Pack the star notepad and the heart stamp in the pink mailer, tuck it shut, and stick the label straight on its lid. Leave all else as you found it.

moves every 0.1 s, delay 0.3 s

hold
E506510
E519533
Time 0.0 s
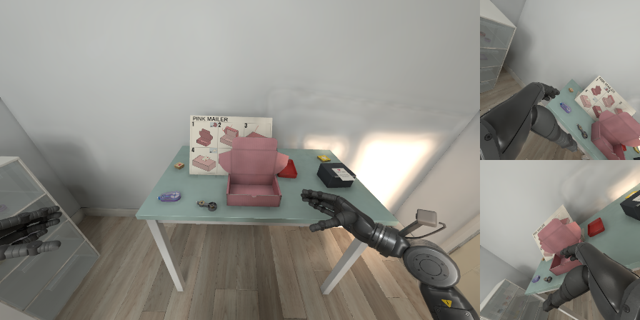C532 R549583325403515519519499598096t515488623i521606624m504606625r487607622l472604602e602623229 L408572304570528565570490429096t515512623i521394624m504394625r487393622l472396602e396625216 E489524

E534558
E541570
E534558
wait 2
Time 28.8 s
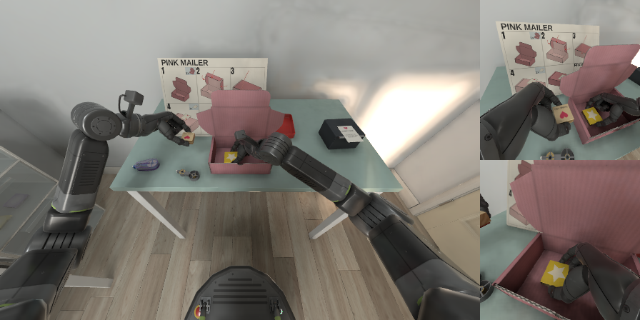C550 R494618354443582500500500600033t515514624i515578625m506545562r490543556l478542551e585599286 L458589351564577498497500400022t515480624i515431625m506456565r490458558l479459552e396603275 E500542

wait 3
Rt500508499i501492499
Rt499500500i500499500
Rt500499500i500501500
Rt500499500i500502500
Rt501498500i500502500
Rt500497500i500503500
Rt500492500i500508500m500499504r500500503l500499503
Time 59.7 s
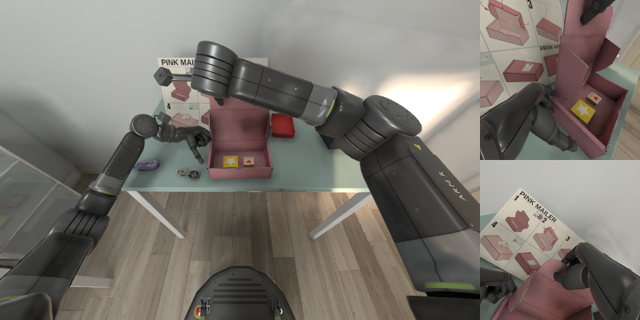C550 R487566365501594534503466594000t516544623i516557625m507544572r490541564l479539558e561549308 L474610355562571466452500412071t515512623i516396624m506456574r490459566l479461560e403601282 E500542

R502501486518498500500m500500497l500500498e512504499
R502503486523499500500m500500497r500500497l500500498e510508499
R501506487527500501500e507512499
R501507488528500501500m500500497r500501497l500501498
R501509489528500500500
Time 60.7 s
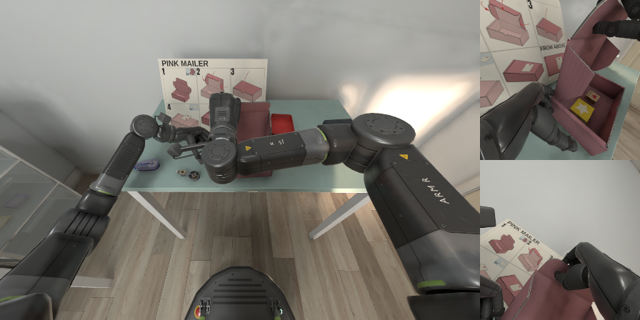C550 R487569358501548588501412548000t515546622i516557625m507545564r490542557l479541552e565558308 L473610356562571466452500412071t515512623i515395624m506457575r490459566l479461560e403601283 E500542

R500516504519500500500e496532495
R500517505516500499500e496530494
R500516506512500499500t504519490i505470485r500501499e497526494
R500515507508500499500e497520495 Li500497499
R500513506504500499500t503517492e498514496 Lm500500499
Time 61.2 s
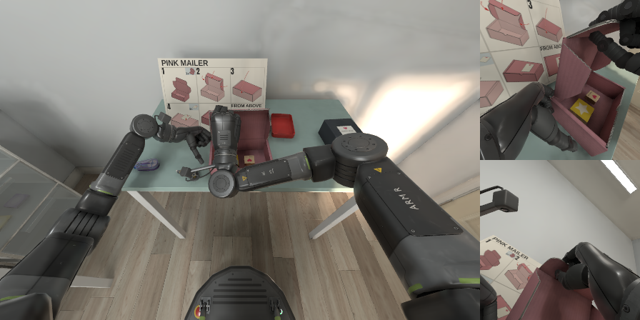C550 R487573359501513599501401513000t516549621i517560625m507545563r490542556l478542551e563571307 L473610356562571466452500412071t515512623i515395624m506457575r490459566l479461560e403601283 E500542

hold
hold
Rt504520489
Li501501500
hold
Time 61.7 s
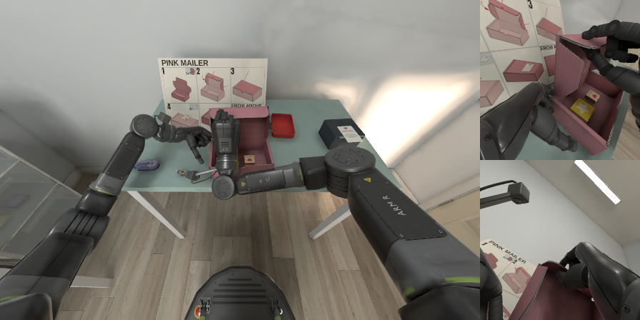C550 R487576361500504600500400504000t515547622i516559625m507545563r490543556l478542551e562576305 L473610356562571466452500412073t515512623i515392623m506456574r490459566l479461560e403601283 E500542

Li500501500
hold
Li500501501m500500501
Li500501501
R501502501497501499500t503514494i504478491
R501499498490501499500t501504498i501493498e506505498 L501499500
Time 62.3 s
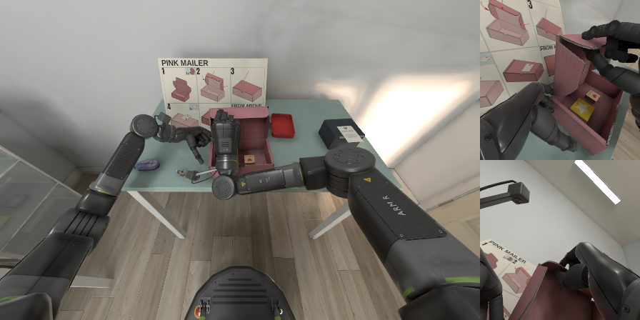C550 R487576361500504600500400504000t515547622i516559625m507545563r490543556l478542551e562576305 L473610356562571466452500412072t515512623i515393623m506457574r490459566l479461560e403601283 E500542

R501494494482501500500t500499500i500501500 L501499501
R501489492477500500500t500499500i500501500 L501499502i500502501
R501486493474500499500t500498500i500501500 L501499502i500501500
R502485493472500499500t500497500i500500499 L501499502
R501483492471500499500t500490501i500504499m500500502r500499502l500499501 Li500499500
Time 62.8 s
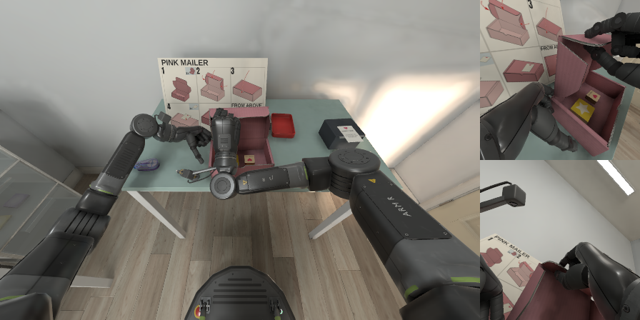C550 R487574358501524597501403524000t516546622i515563626m507545563r490543556l478542551e565576304 L474610356562571466452500412072t515512623i515395624m506457575r490459566l479461560e403601283 E500542

R501480491472500499500t500482502i500511499m500498504r500498504l500498504
R500478491474500500500t500478502i500516500m500498508r500499503l501497504e492477507
R501479493477500500500t500483501i500510500m499500506r500499506l501499505e492475507
R501478496479500499500i500502500m499500506e490478505
R501477502478500499500t500496500i500497500m500500504l500500503e487479504
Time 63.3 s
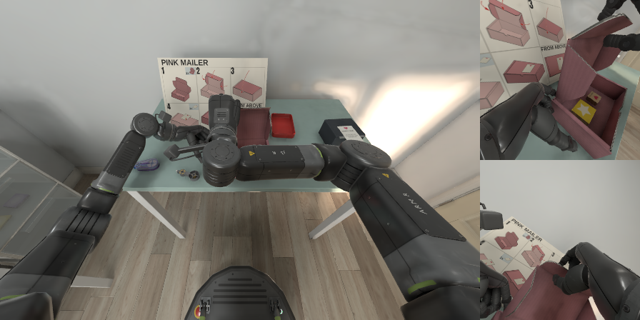C550 R487567354501568574501426568014t515529624i515573625m507544567r490541559l478540554e564569306 L474610357562571466452500412072t515512623i515394624m506457575r490459566l479461560e404601283 E500542

R501476510475500500500t500498500r500500502e488470504
R501481520474500500500r500500502l500500502e491463503
R501488526476500500500r500500502e493461501
R501501526480500500500e493474500 L501499500
R501510522485500500500r500499501e493489500
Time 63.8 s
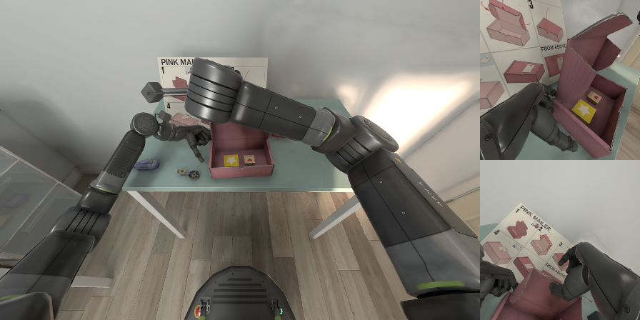C550 R487558356501592539501461592025t515519624i515575625m507544574r490541564l478539558e559555309 L474609357562571466452500412072t515512623i515394624m506457575r490459566l479461560e404601283 E500542

R501510514492500500500
hold
hold
hold
hold
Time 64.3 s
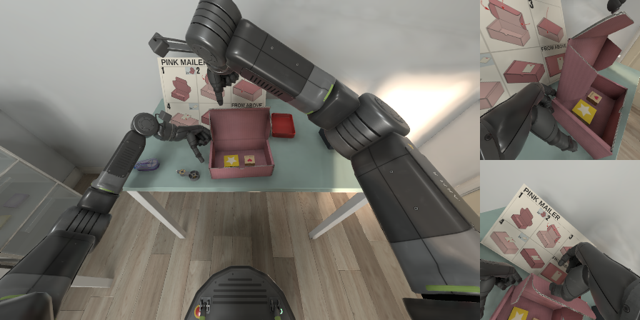C550 R487560365501599517501483599025t515519624i515575625m507544574r490540566l478539559e556548308 L474610357562571466452500412072t515512623i515394624m506457575r490459566l479461560e404600283 E500542

hold
hold
R502499500 L502499499
hold
hold
hold
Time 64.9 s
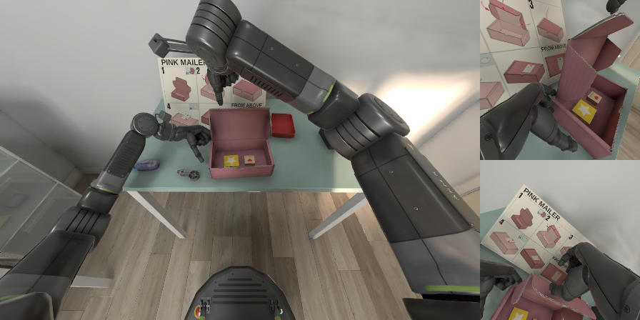C550 R487560365501598518501482598025t515519624i515575625m507544574r490540566l478539559e556548309 L474610357562571466452500412072t515512623i515394624m506457575r490459566l479461560e404601283 E500542

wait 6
R502505492500498500500 L502499496500499500500
R503512485500496500500 L503499493500497500500
R504516476500496500500e515511500 L503499492500495500500
R504516469501498500500e517503499 L503498492500496500500
R503520466502500500500e516501499 L502498495500497500500m500500499
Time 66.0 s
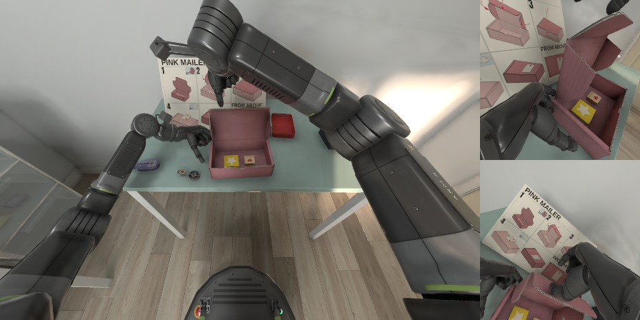C550 R487563362500598518498482598025t515519624i515575625m507544574r490540566l478539559e559550309 L474610356563570467454500411072t515512623i515394624m506457575r490459566l479461560e403601282 E500542

R503523468503500501500t500498500e515499498
R502527474503500501500t500497501e511505499 L501500499
R502527481503500500500e507511499
R501527487503500500500e504515499
R501524492504500500500
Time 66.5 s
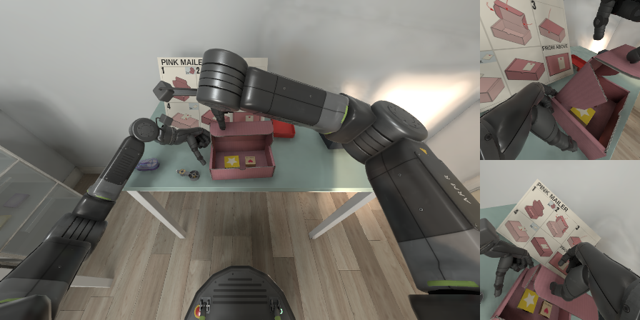C550 R488573347499597523497477597024t515520624i515575625m507544574r490540566l478539559e567551308 L475609354564571470458500409072t515512623i515394624m506456574r490459566l479461560e402602280 E500542

R502520498505500500500
R501518501505500500500
R501515503504500500500t501503499
R501512504504500500500
R501509505504501500500t502506499 Li501503501
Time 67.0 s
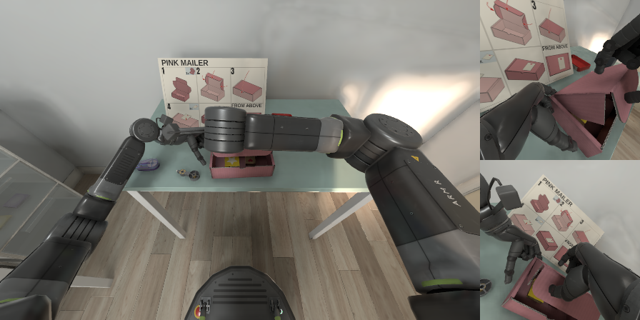C550 R488585344499596529496471596029t514515625i515575625m507544574r490540566l478539559e568558308 L475610354564570470458500409073t515512623i515392623m506456574r490459566l479461560e402603280 E500542

R501506505504501501500t503508500
Li501504502
R501501502501500500500t502508500 Li501505502
Rt502507500
Rt502507500m499500501
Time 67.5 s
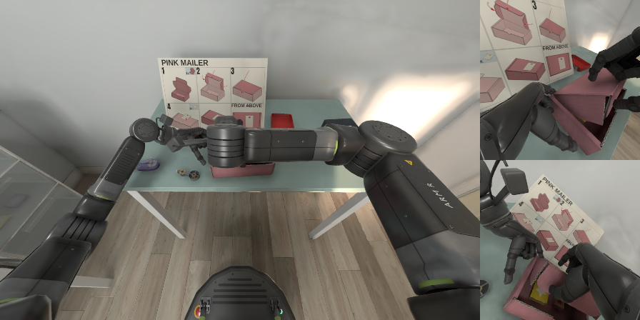C550 R488589345499594534497466594028t515516624i515575625m507544573r490540566l478539559e569561307 L475610354565570470458500409073t515512623i515392623m506456574r490459566l479461560e402602280 E500542

Rt502507500 Li501506502
Rt502507499m499500502
Rt502507499m500500502 Li501506502
hold
Rt501507499 Li501506502
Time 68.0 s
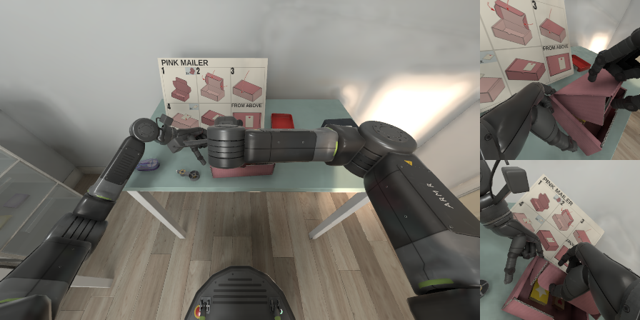C550 R488589345499594534496466594026t515518625i515575625m506544573r490540566l478539559e569561307 L475610355565570470458500409072t515512623i515393623m506456574r490459566l479461560e402602280 E500542

hold
Li501507502
hold
Rt502508499 Li501508502
Li501510503
Li501511503
Rt501508499 Li501512503
Rm501499502 Li501513503
Li501513503
Lm500500501
R501500501
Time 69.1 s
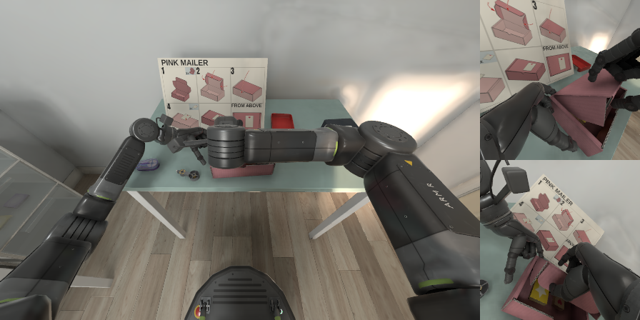C550 R488589345499594534496466594026t515519624i515575625m506544574r490540566l478539559e569561307 L475610355565570471458500409071t515512623i515397624m506457574r490459566l479461560e402602280 E500542

R501504498504500500500
R501507495508499501500
R501510493510499501500m499500500
R501510493510500501500t502506499 Lm500499501
R502511493509501501500t502505499e499507499
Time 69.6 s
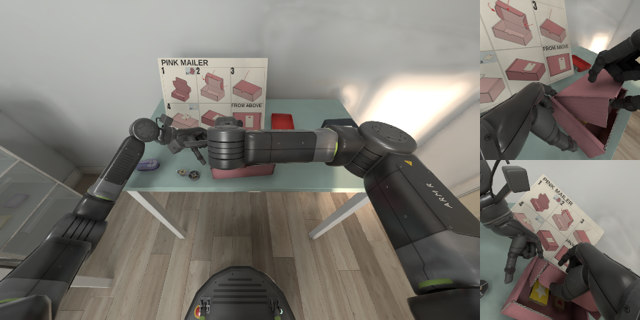C550 R488591345499593537496463593024t515520624i515575625m507543575r490540566l478539559e569562307 L475609355565570471459500409069t515512623i515399625m506457574r490459566l479461560e402603280 E500542

R502510494509500501500
R501511495509500500500m500500499
R501510495507500500500t501504500
R501507499495501500500t501503500 Lm499500499
R501503503482501499500m500499500
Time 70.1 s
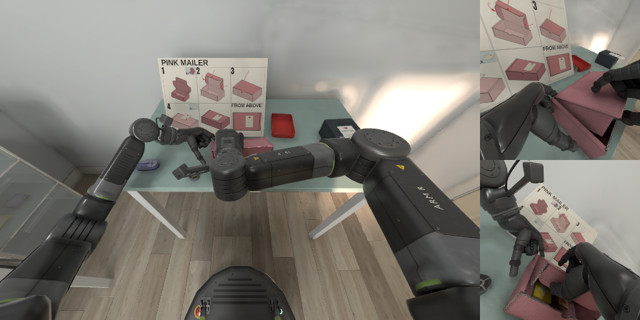C550 R488596341497586551496449586023t515521624i515575625m506543575r490540566l478539559e569566306 L475609355565570471458500409069t515512623i515401625m506456575r490459566l479461560e402602280 E500542

R500500505477500498500t501502500e501493501
R500499503479500499500e500492501 Li501506502
R501500502487500500500
R501501501i500499501m500501500
Rt500509499i501495500m500501499r500500499 Li501506501m501500500
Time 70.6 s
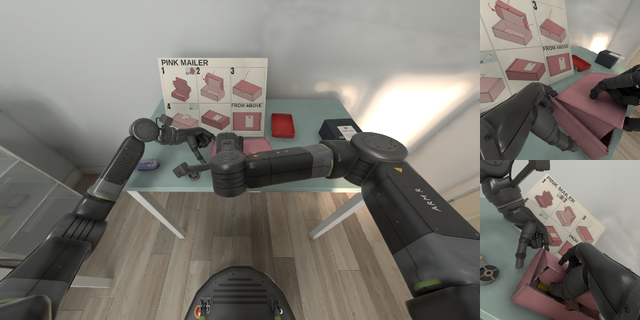C550 R488599340499595533495467594026t515518625i515577625m506543574r490540566l478539559e569565306 L475610355565570471458500409068t515512623i516403626m506456574r490459566l479461560e402602280 E500542

Rt500511498i501493499m500500497r500500497l501500498 Li501505501
Rm500500497
Rt500510499m500500497 Li501504501
R502502499497500499500t500504500i500497500m500501500 Li500504500
R502503497493500499500t500499500i500500501m500500502r500500502l500500501 Li500503500
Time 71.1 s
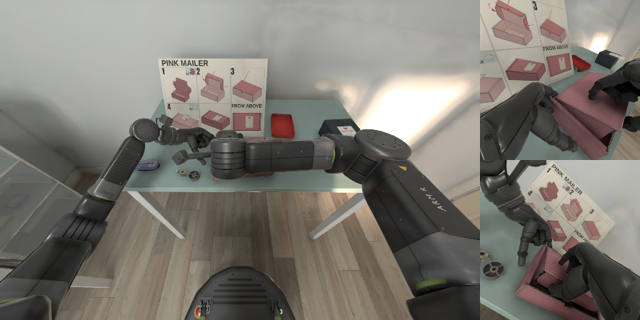C550 R488599340498597526495474596027t515518625i515577625m506543572r490540564l479539558e570565306 L475610355565570471458500409068t515512623i516402626m506456574r490459566l479461560e402603280 E500542

R503504496491500499500t500498500i500501500
R503505496491501499500t500498500i500501500 Li500503501
R502507496494501499500t500499500i500501500l500500501 Li500504501
R502510495t500499500i500501500
R502512495500500500500t500494499i500505500m500500501 Li500504501
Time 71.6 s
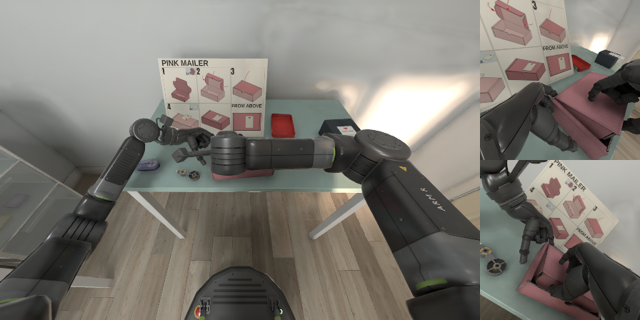C550 R488600339499598518495482598034t515514625i515581625m506544573r490540565l479539558e570566306 L475610355565570470458500409068t515512623i516402625m506456574r490459566l479461560e402603280 E500542

R501512496502500500500i501505500
R501512497503500500500t500496500m500500501r500500501
R501511498504500500500t500499500
R501510499503500500500
Rt500501500
